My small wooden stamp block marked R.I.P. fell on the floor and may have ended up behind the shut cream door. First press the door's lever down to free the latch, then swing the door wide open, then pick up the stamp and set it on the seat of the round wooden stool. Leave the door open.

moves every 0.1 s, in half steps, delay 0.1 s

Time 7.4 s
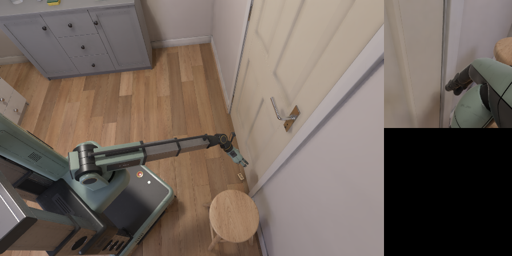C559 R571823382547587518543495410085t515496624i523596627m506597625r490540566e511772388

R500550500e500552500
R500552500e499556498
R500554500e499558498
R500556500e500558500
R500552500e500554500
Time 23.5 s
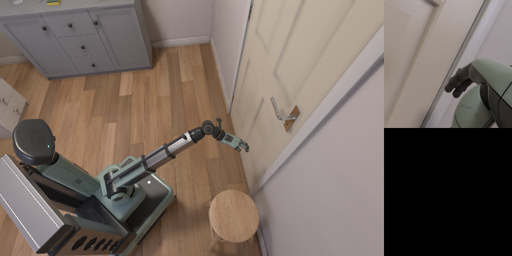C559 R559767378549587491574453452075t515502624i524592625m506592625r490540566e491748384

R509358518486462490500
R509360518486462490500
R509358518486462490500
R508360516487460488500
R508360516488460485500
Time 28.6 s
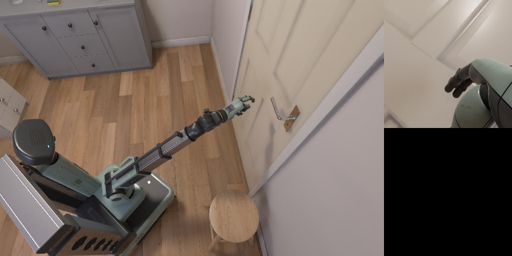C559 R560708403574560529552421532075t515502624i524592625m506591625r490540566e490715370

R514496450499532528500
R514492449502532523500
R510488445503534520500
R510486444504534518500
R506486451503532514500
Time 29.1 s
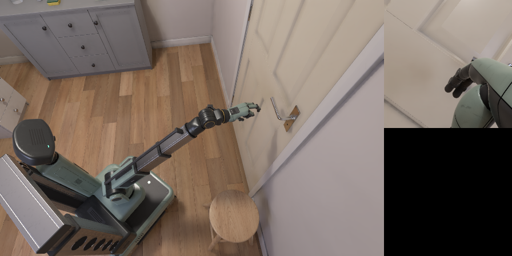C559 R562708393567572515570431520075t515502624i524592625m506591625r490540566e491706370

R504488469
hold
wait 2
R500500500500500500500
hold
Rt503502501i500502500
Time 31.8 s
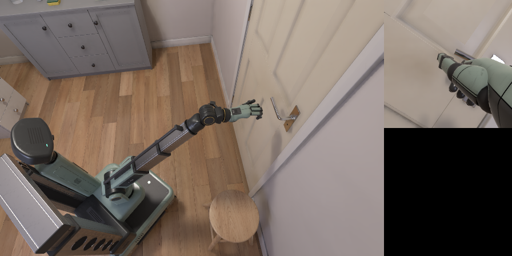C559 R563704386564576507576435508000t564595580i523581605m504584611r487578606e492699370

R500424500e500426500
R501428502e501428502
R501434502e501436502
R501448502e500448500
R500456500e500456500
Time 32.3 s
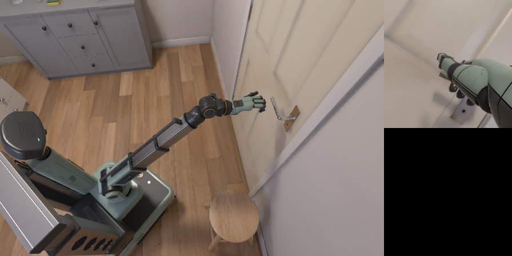C559 R563689386564576507576435508000t564595580i523581605m504584611r487578606e492685370

R500456500e500456500
R500458500e500456500
R500468500
hold
R501494502
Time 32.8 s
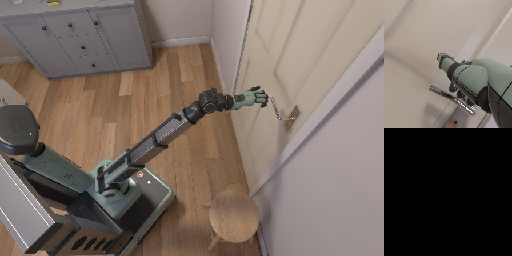C559 R563681386564576507576435508000t564595580i523581605m504584611r487578606e492676370

hold
R501496502
hold
hold
R522500503
R544502505
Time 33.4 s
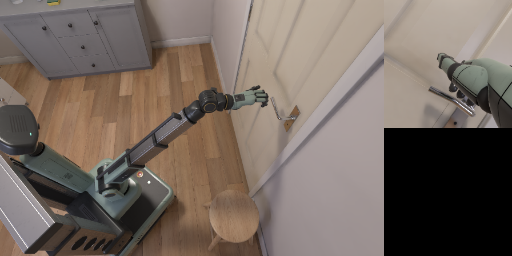C559 R563681386564576507576435508000t564595580i523581605m504584611r487578606e492676370

R575506507
R591508510
R589516511501500502500
R575524509
R549536506
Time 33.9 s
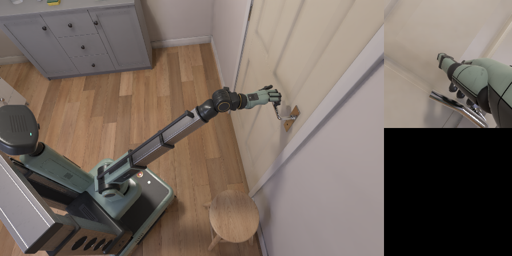C559 R578683388564577507576436508000t564595580i523581605m504584611r487578606e505676372

R526548501
R504556499496500499500
R490558495491500499500
R489550493482500498500
R492534490478500497500
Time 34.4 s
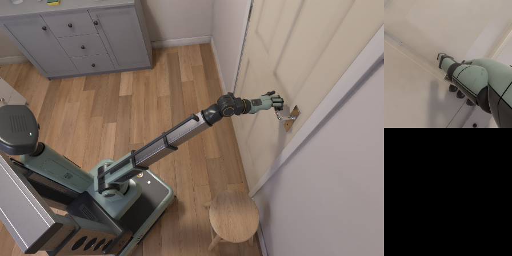C559 R582693387564577505576436510000t564595580i523581605m504584611r487578606e510684372

R498526488471500497500
R500522487471500497500
R502522487471500495500i500499500
R502520487471500495500
R501518485471500497500i500498500
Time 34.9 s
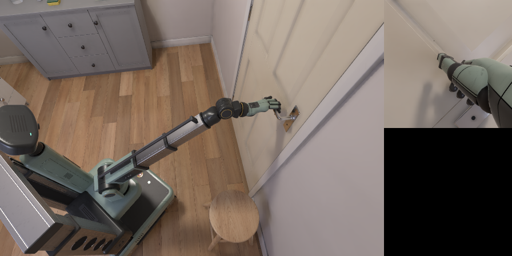C559 R582698384566575491574437522000t564595580i523581605m504584611r487579606e508690373

R501518485470500498500
R501518485470500498500
R501518485471500495500
R502516482471500495500
R502516482471500497500
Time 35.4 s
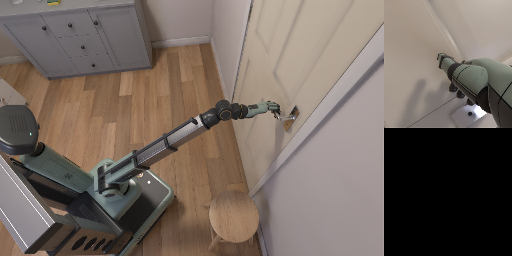C559 R582702380567570475573442535000t564595580i523581605m504584611r486579606e508693374

R502516480470500498500r501499500
R502514480471500497500
R502514482473500497500r501498500
R502510487478500497500i499498500
R501508491
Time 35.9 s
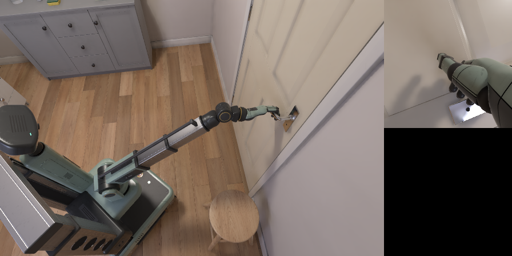C559 R583704376569562462572448546000t564595580i523580605m504584611r487579606e507697373

hold
Ri500499500r500499500
hold
Ri501500500
hold
R497502499
R489502498
R478502499500502500500r500499500
R472502499
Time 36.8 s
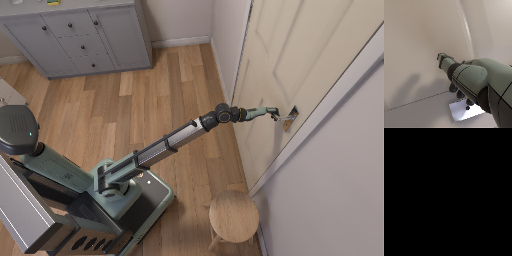C559 R582704375569560459572450548000t564595580i523580605m504584611r487578606e507698373

R468502499500504500500
R464502500500506500500
R458500502501508502500
R451500505504508501500
R446496509509508501500
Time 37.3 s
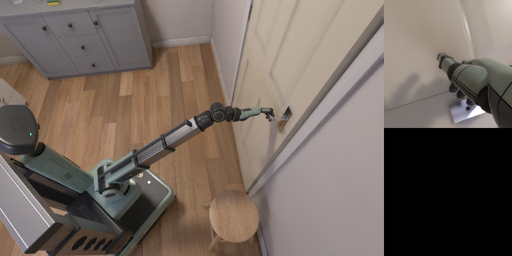C559 R575704375568559457573450546000t564595580i523580605m504584611r487579606e501698375

R441494514513508502500r499498501
R441490519520508502500
R444488522524506502500
R447486523529506503500r500499500
R448484527530506502500
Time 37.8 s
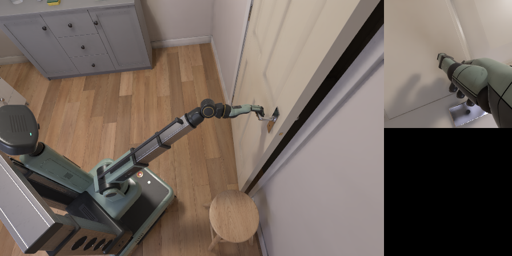C559 R564703378565564459576446537000t564595580i523580605m504584611r486578607e490697378

R446480528532506501500r501499499
R442478529534506501500
R435478532536506500500
R429476534538506499500
R422474536540506499500r500501500
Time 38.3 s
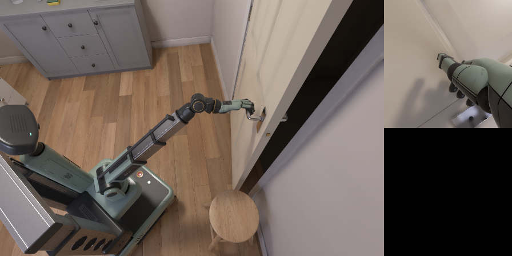C559 R552699384563573472578441520000t564595580i523580605m504584611r487577606e480692381

R415474536540506499500
R403476539533508497500
R389486541521510499500
R377492543508510499500
R371498548503508501500
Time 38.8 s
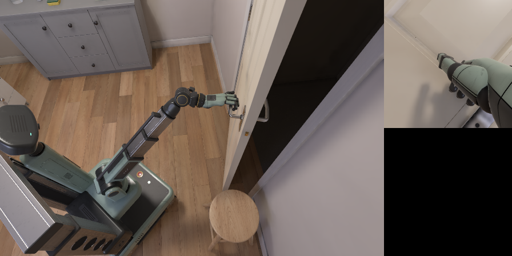C559 R534695392563577488578437500000t564595580i523581605m504584611r487578606e464689385

R369498551500510500500
R371500556500512500500
R375498561500516500500
R379500566499518503500
R381500572499518503500
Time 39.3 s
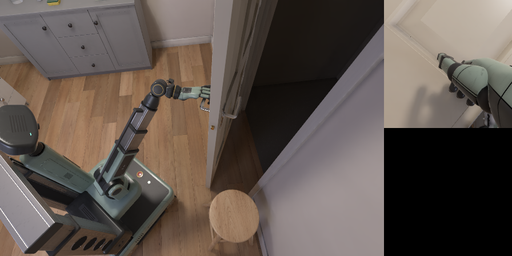C559 R507695403562577484577437493000t564595580i523580605m504584611r487578606e441690397

R382500574i500499499
R383500577
R386500581501498502500
R390500584501496504500
R393498587
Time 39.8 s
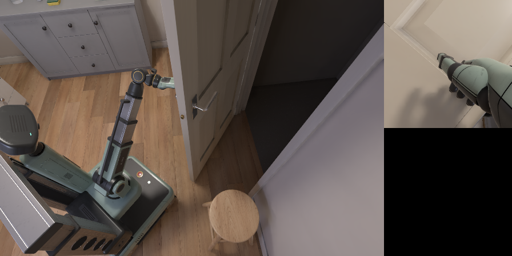C559 R484695416560578479577437487000t564595580i523580604m504584611r487578606e420690412

R397498592501500504500i500500501
R400500595
R404500600501504502500
R407500603501504502500
R413498603501506502500
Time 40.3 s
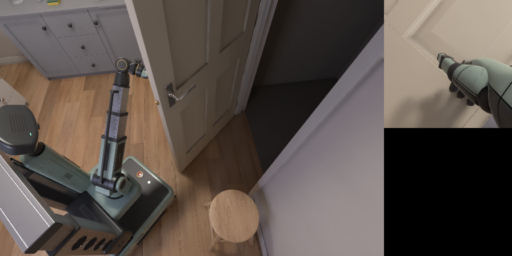C559 R460695437559579481578439487000t564595580i523581605m504584611r487578606e403688429

R420500603
R428498596501504502500
R438500590501504502500i499499500
R447498583501504504500
R455500575
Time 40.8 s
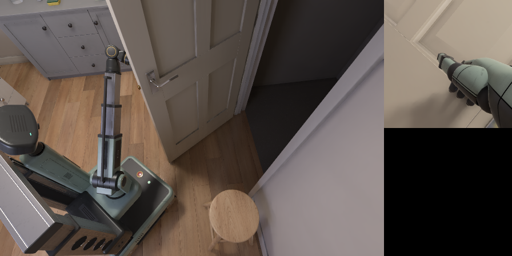C559 R443694457558579479578439483000t564595580i523580605m504584611r487578606e389686449

R461500569501504502500i501500500
R468500560
R474500552501506502500i501501500r500501500
R477500544
R482498538501506502500
